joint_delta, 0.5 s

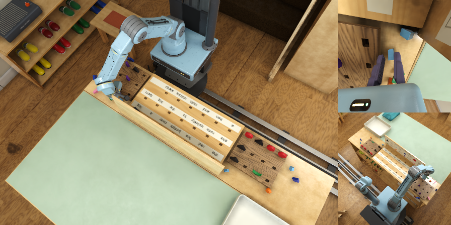R joints -3 40 -16 102 11 56 26, 561 -42 16, -7 16 -99, 94 35 -1, 22. Torso joints 390. Base. Camera 868 611 1342, -28 -26 -93, -56 83 -6

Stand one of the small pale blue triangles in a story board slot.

R502505502505507489499478
